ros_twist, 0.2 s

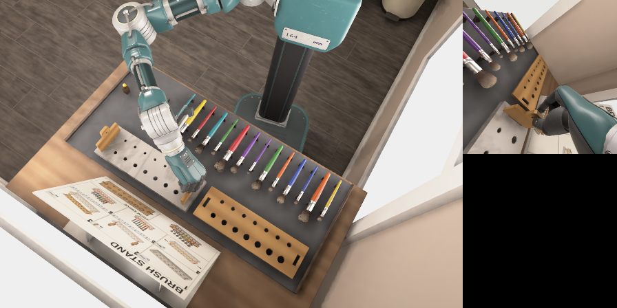R 584 -167 106, 35 -4 -94, 28 96 7, 0, tips 15 38 125, 16 58 126, 6 44 66, -10 42 59, -21 41 53. Base. Camera 849 -14 1083, -37 -7 -92, -31 95 6

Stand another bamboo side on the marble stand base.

twist: {linear: {x: 0.000, y: 0.000, z: 0.000}, angular: {x: 0.00, y: 0.00, z: 0.00}}
gripper: {position: 0.000}
thumb: {thumb_x: -0.001, thumb_y: -0.010, thumb_z: 0.000}
index: {index_x: -0.004, index_y: 0.010, index_z: 0.000}
middle: {middle_x: 0.000, middle_y: 0.000, middle_z: 0.000}
ring: {ring_x: 0.000, ring_y: 0.000, ring_z: 0.000}
little: {little_x: 0.000, little_y: 0.000, little_z: 0.000}
cmd_vel: {linear: {x: 0.000, y: 0.000}, angular: {z: 0.00}}
